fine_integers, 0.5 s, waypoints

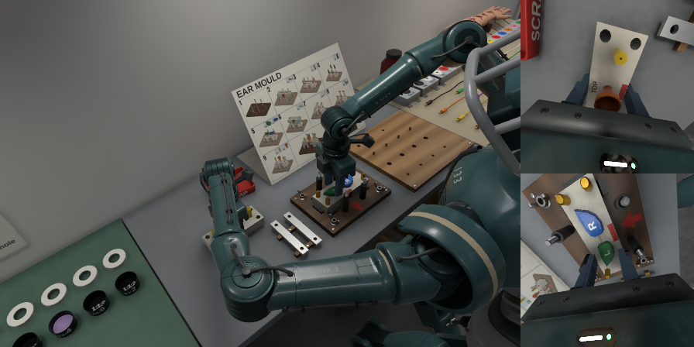R 394 104 54, 1 0 -100, -98 21 -1, 38. L 490 375 8, 0 -1 -100, -100 0 0, 58. Base. Camera -76 621 751, 63 -39 -67, -60 -79 -10
39407,10384,5424,-19728,24362,-168,3810,48984,37467,802,22145,-22183,168,5797,0,0,0

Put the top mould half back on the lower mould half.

39338,10215,9821,-15465,27243,-166,3810,48327,35383,8756,22178,-22213,215,4793,0,-22,-6
